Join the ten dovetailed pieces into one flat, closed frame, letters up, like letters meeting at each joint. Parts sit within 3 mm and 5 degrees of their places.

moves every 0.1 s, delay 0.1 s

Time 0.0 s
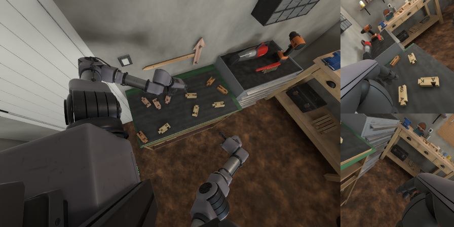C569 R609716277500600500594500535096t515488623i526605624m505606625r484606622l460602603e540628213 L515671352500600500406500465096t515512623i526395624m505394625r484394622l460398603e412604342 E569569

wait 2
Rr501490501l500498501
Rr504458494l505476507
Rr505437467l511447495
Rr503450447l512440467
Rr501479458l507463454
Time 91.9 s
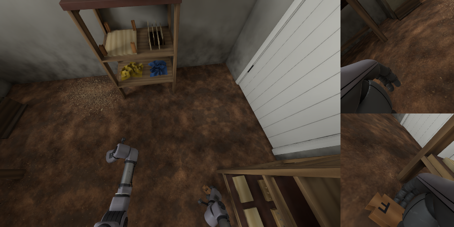C563 R576762213500600500565500576040t516518624i523573625m505573625r488543555l472540551e567642156 L405721276500600500599500512066t515494624i524413625m505413625r489460566l473462559e444656200 E500563

hold
R499498500 L499498500
R500495500e500495500 L500495500e500495500
R500491500e500491501 L500491500e500490500
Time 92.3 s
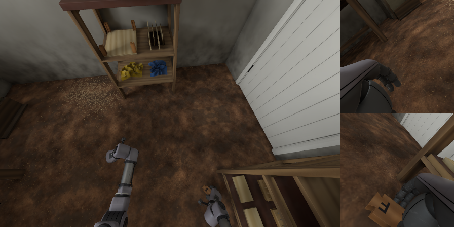C563 R576762214500600500565500576040t516518624i523573625m505573625r488543555l472540551e567641155 L405721276500600500599500512066t515494624i524413625m505413625r489460566l473462559e444656199 E500563

R501488500e500487501 L501488500e500486500
R500485500e500484500 L500485500e500484500
R500481500e500481500 L500481500e500481500
R500477500e500477499 L500477500e500478500
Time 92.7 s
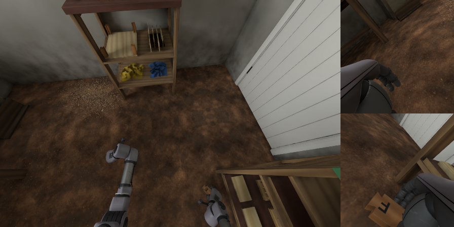C563 R576762213500600500565500576040t516518624i523573625m505573625r488543555l472540551e567640155 L405721276500600500599500512066t515494624i524413625m505413625r489460566l473462559e444655199 E500563

R500474500e501476497 L500475500e500478500
R500472500e502475495 L500473500e500478499
R500476500e501477498 L500476500e500479499
R500478499e500478499 L500477500e500479500
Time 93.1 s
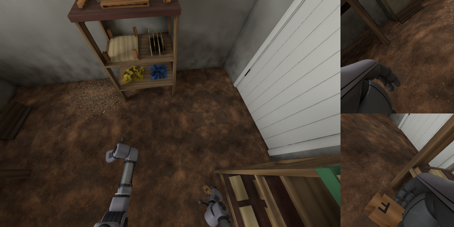C563 R576760214500600500565500576040t516518624i523573625m505573625r488543555l472540551e567639154 L405719275500600500599500512066t515494624i524413625m505413625r489460566l473462559e444655199 E500563

R500478500t500512498i500494499l500501500e500478500 L500478500e500478500
R500478500e500478500 L500479500e500478500
R500480500e500479502 L500481500e500478501
R500479500e499478501 L500479500e500478501
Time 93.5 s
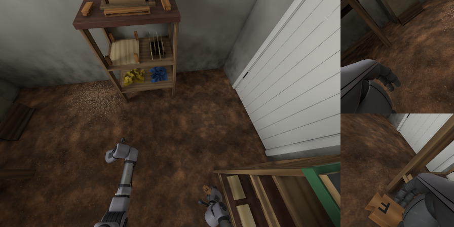C563 R576760213500600500565500576040t515519624i523573625m505573625r488543555l472540551e567639154 L405719275500600500599500512066t515494624i524413625m505413625r489460566l473462559e444655199 E500563

R500478500e500478500 L500478500e500478500
R500476500e501477499 L500476500e500478500
R500478500e500478500 L500477500e500478500
R500479500e500479501 L500479500e500478500
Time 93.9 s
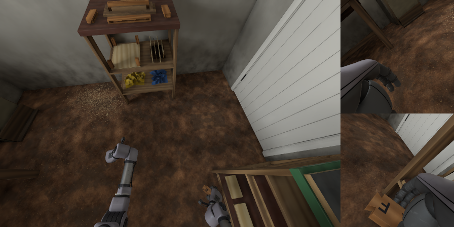C563 R576760213500600500565500576040t515519624i523573625m505573625r488543555l472540551e567639154 L405719275500600500599500512066t515494624i524413625m505413625r489460566l473462559e444655199 E500563

R500480500e499479501 L500480500e500479501
R500477500e500478499 L500477501e500478500
R500477500e500478499 L500477501e500478500
R500479500e500478500 L500479500e500479500
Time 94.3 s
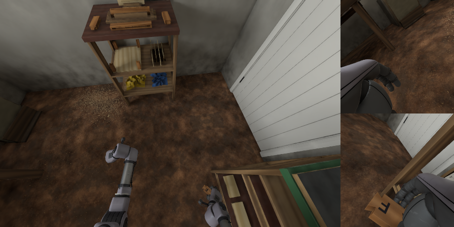C563 R576760213500600500565500576040t515519624i523573625m505573625r488543555l472540551e567639154 L405719276500600500599500512066t515494624i524413625m505413625r489460566l473462559e444655199 E500563

R500480500e500479501 L500480500e500479500
R500479500e500479501 L500479500e500478500
R500478500e500478499 L500478500e500478500
R500478500e500478499 L500478500e500478500
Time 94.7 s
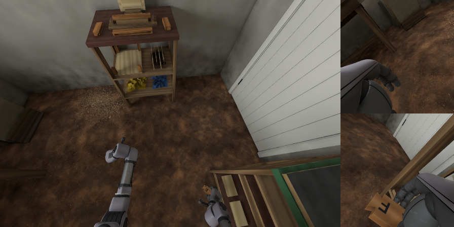C563 R576761213500600500565500576040t515519624i523573625m505573625r488543555l472540551e567639154 L405719276500600500599500512066t515494624i524413625m505413625r489460566l473462559e444655199 E500563

R500479500e500478500 L500479500e500478500
R500478500e500478500 L500479500e500478500
R500478500e500478500 L500478500e500478500
R500478500e500478500 L500478500e500478500
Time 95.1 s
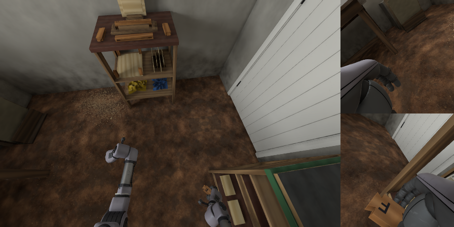C563 R576760213500600500565500576040t515519624i523573625m505573625r488543555l472540551e567639154 L405719276500600500599500512066t515494624i524413625m505413625r489460566l473462559e444655199 E500563

R500478500e500478500 L500478500e500478500
R500478500e500478500 L500478500e500478500
R500478500e500478500 L500478500e500478500
R500478500e500478500 L500478500e500478500
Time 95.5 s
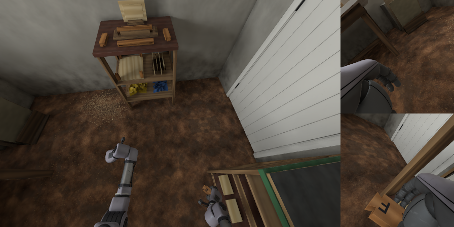C563 R576761213500600500565500576040t515519624i523573625m505573625r488543555l472540551e567640154 L405719276500600500599500512066t515494624i524413625m505413625r489460566l473462559e444655199 E500563

R500478500t502511499m500494498e500478500 L500478500e500478500
R500478500e500478500 L500478500e500478500
R500479500e500479500 L500480500e500478500
R500479500e500479500 L500479500e500479500
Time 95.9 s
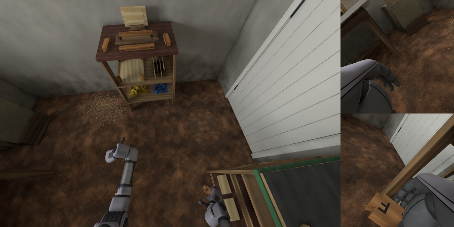C563 R576761213500600500565500576040t516518624i523573625m505573625r488543555l472541551e567640154 L405719276500600500599500512066t515494624i524413625m505413625r489460566l473462559e444655199 E500563

R500478500e500478500 L500478500e500478500
R500479500e500479501 L500480500e500478500
R500482500e499480503 L500482500e500478501
R500485500e498482504 L500484500e500479501
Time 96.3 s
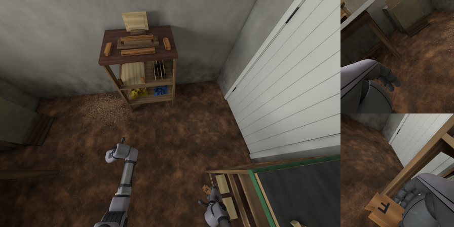C563 R576761213500600500565500576040t516518625i523573625m505573625r488543555l472541551e567640155 L405720275500600500599500512066t515494624i524413625m505413625r489460566l473462559e444655199 E500563

R500488501e499487503 L500488500e500485501
R500492501e500492501 L500493500e500491500
L500496500
Rt500512498m500495499
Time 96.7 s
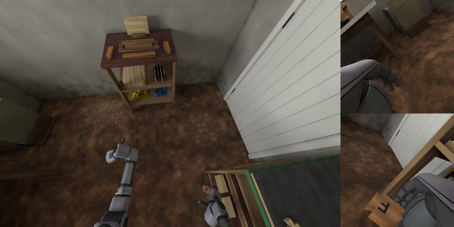C563 R576762214500600500565500576040t516518625i523573625m505573625r488543555l472540551e566642156 L405721276500600500599500512066t515494624i524413625m505413625r489460566l473462559e444656200 E500563

R500499500 L500499500
hold
hold
hold
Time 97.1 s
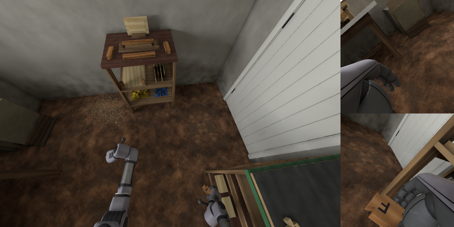C563 R576762214500600500565500576040t515518624i523573625m505573625r488543555l472540551e567642156 L405721276500600500599500512066t515494624i524413625m505413625r489460566l473462559e444656200 E500563

R500498500 L500498500
R500496500e500495500 L500496500e500496500
R500492499e500492500 L500492500e500491500
R500488500e500488501 L500489500e500487500
R500485500e500485500 L500485500e500485500
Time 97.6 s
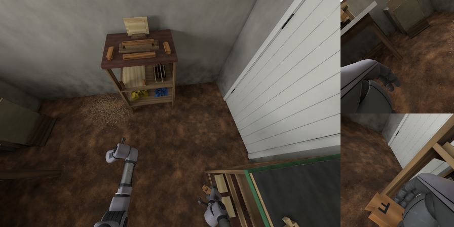C563 R576762213500600500565500576040t515518624i523573625m505573625r488543555l472540551e567641156 L405721276500600500599500512066t515494624i524413625m505413625r489460566l473462559e444655200 E500563

R500482500e500482500 L500482500e500481500
R500478500e500478499 L500478500e500479500
R500475500e501476498 L500476500e500478499
R500472500e502475495 L500472500e500478499
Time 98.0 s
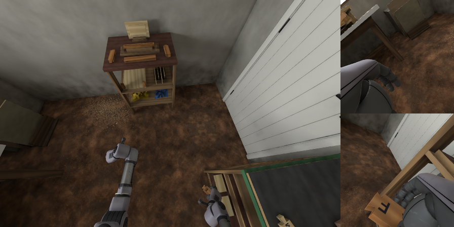C563 R576762213500600500565500576040t515518624i523573625m505573625r488543555l472541551e567640155 L405721276500600500599500512066t515494624i524413625m505413625r489460566l473462559e444655199 E500563

R500473500e502475496 L500473500e500478499
R500477500e501478499 L500477500e500478500
R500480500e500479501 L500480500e500478500
R500479500e500479501 L500479500e500478500
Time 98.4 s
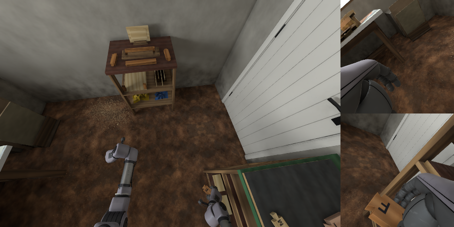C563 R576760213500600500565500576040t515518624i523573625m505573625r488543555l472540551e567639154 L405719275500600500599500512066t515494624i524413625m505413625r489460566l473462559e444655199 E500563

R500479500e500478500 L500479500e500479500
R500477500e500477499 L500477500e500478500
R500479500e500478500 L500479500e500478500
R500478500e500478500 L500478500e500478500
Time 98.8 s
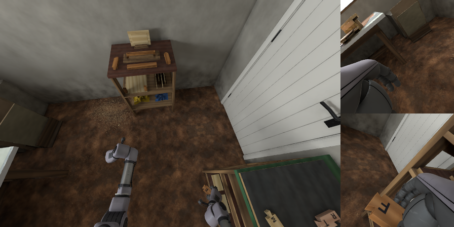C563 R576760213500600500565500576040t515518624i523573625m505573625r488543555l472540551e567640154 L405719275500600500599500512066t515494624i524413625m505413625r489460566l473462559e444655199 E500563

R500478500e500478500 L500478500e500478500
R500477500e500478499 L500477500e500478500
R500478500e500478500 L500479500e500478500
R500479500e500479501 L500480500e500478501
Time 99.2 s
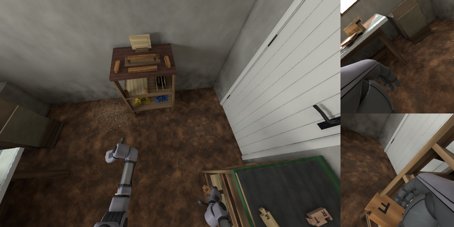C563 R576760214500600500565500576040t515518624i523573625m505573625r488543555l472541551e567639154 L405719275500600500599500512066t515494624i524413625m505413625r489460566l473462559e444655199 E500563

R500478500e500478500 L500478500e500478500
R500477500e500477500 L500476501e500478500
R500479500e500478500 L500479500e500478500
R500478500e500478500 L500478500e500478500
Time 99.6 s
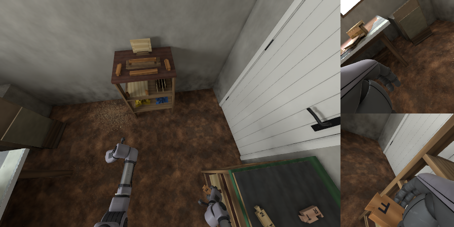C563 R576760213500600500565500576040t515518624i523573625m505573625r488543555l472541551e567640154 L405719276500600500599500512066t515494624i524413625m505413625r489460566l473462559e444655199 E500563

R500478500e500478500 L500478500e500478500
R500477500e500477499 L500476500e500478500
R500478500e500478500 L500478500e500478500
R500479500e500478500 L500479500e500478500
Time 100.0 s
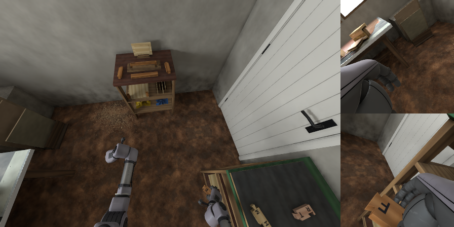C563 R576760214500600500565500576040t515518624i523573625m505573625r488543555l472541551e567639154 L405719276500600500599500512066t515494624i524413625m505413625r489460566l473462559e444655199 E500563

R500478500e500478500 L500479500e500478500
R500477500e500477499 L500478500e500478500
R500477500e500478499 L500478500e500478500
R500478500e500478500 L500478500e500478500
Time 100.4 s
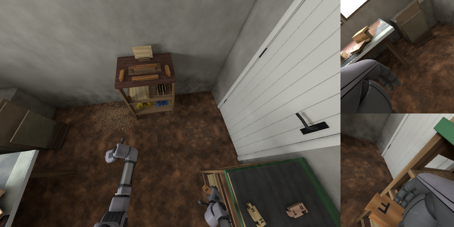C563 R576760213500600500565500576040t515518624i523573625m505573625r488543555l472541551e567639154 L405719275500600500599500512066t515494624i524413625m505413625r489460566l473462559e444655199 E500563

R500479500e500478500 L500478500e500478500
R500480500e500479501 L500479500e500478500
R500479500e500479500 L500479500e500479500
R500478500e500478499 L500478500e500478500
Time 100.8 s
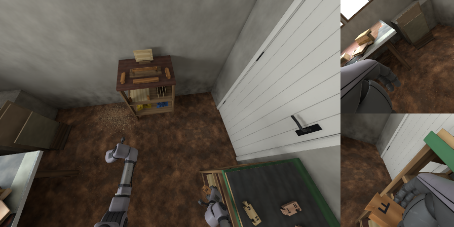C563 R576761213500600500565500576040t515518624i523573625m505573625r488543555l472541551e567640154 L405719275500600500599500512066t515494624i524413625m505413625r489460566l473462559e444655199 E500563

R500477500e500477499 L500478500e500478500
R500479500e500478500 L500479500e500478500
R500478500e500478500 L500478500e500478500
R500479500e500478501 L500479500e500478501
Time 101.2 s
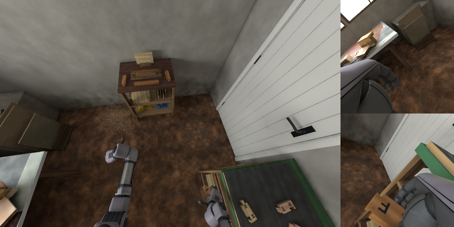C563 R576761213500600500565500576040t515518624i523573625m505573625r488543555l472541551e567640154 L405719275500600500599500512066t515494624i524413625m505413625r489460566l473462559e444655199 E500563

R500481500e499479502 L500481500e500478501
R500485500e498482505 L500485500e500479502
R500488500t502512498e499486503 L500488501e500484501
R500492500e500492501 L500493500e500491500
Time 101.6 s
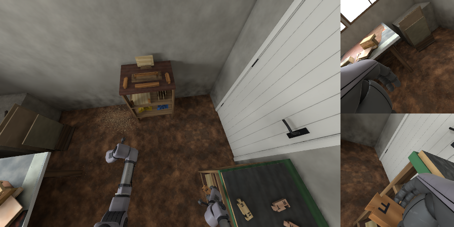C563 R576762213500600500565500576040t515518624i523573625m505573625r488543555l472541551e566641156 L405721276500600500599500512066t515494624i524413625m505413625r489460566l473462559e444655200 E500563

L500496500
R500498500
L500499500
hold
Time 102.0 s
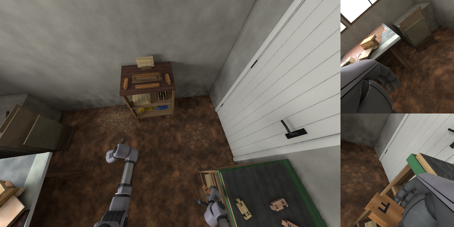C563 R576762213500600500565500576040t516518624i523573625m505573625r488543555l472541551e567642156 L405721276500600500599500512066t515494624i524413625m505413625r489460566l473462559e444656200 E500563

hold
R500490502500501500500 L502494503500505500500
R499479504500504500500 L504488506500512500500
R499465507500507500500 L506481510500520500500
R498457508500509500500 L507476513500526500500
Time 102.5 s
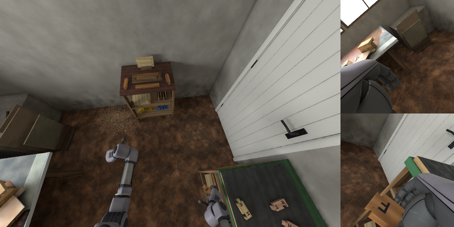C563 R576757214500600500568500573040t516518624i523573625m505573625r488543555l472541551e568638151 L406718277500600500600500501066t515494624i524413625m505413625r489460566l473462559e445656197 E500563

R498451510500509500500 L509472515500531500500
R498449511500510500500 L510470516501533500500
R498447511500510500500 L510469517501533500500
R498446511500510500500 L509468518500533500500
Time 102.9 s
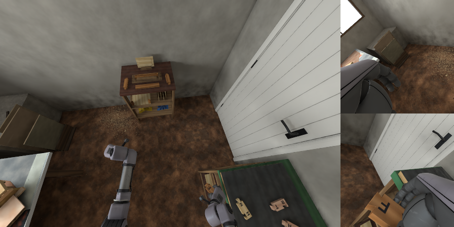C563 R575736219500600500577500563040t516518624i523573625m505573625r488543555l472541551e571631143 L410706283500600500591500459066t515494624i524413625m505413625r489460566l473462559e444655192 E500563

R498447511500510500500 L509469517500533500500
R499449511501510500500 L509469517500534499500
R499454510501509500500 L509469517500534499500
R499463508500508500500 L509469517500533500500
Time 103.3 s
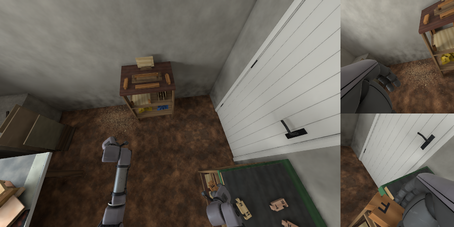C563 R574715223500600500585500552040t516518624i523573625m505573625r488543555l472541551e573626139 L414694290500600500562500422066t515494624i524413625m505413625r489460566l473462559e438655191 E500563

R499472506500506500500t500512498 L509469517500533500500
R499482504500504500500 L509471516500532500500
R499491502 L507475513500528499500
L506479511500522499500
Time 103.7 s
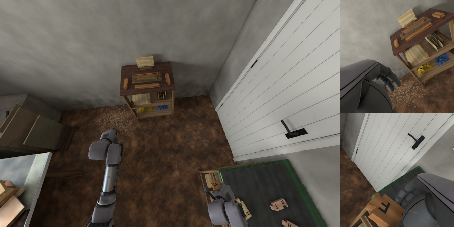C563 R574705225500600500589500545040t515519624i523573625m505573625r488543555l472541551e574626139 L417682297499600500522500402066t515494624i524413625m505413625r489460566l473462559e427654196 E500563

L504485508500516499500
L503490506500511500500
L501496502
L501498501
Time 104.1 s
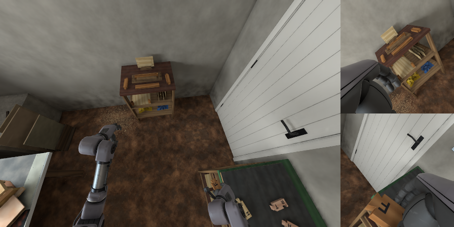C563 R574705225500600500589500545040t515519624i523573625m505573625r488543555l472541551e574626139 L419676300499600500500500400066t515494624i524413625m505413625r489460566l473462559e421652199 E500563

L500500500500500499500
L500500500
R500500500
hold
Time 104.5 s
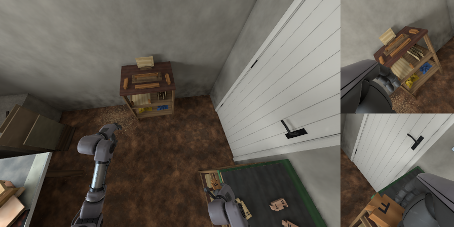C563 R574705225500600500589500545040t515519624i523573625m505573625r488543555l472541551e574626139 L419676300500600500500500400066t515494624i524413625m505413625r489460566l473462559e420652199 E500563

B500498496
B499493488
B497488478
B496482468
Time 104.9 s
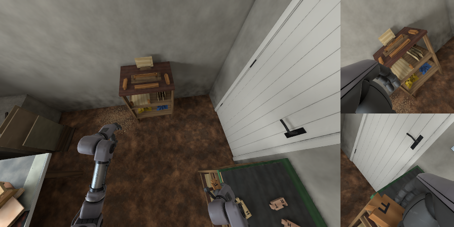C563 R574705225500600500589500545040t515519624i523573625m505573625r488543555l472541551e574626138 L419676300500600500500500400066t515494624i524413625m505413625r489460566l473462559e421652199 E500563

B495478460
B494473451
B493470444
B492466437
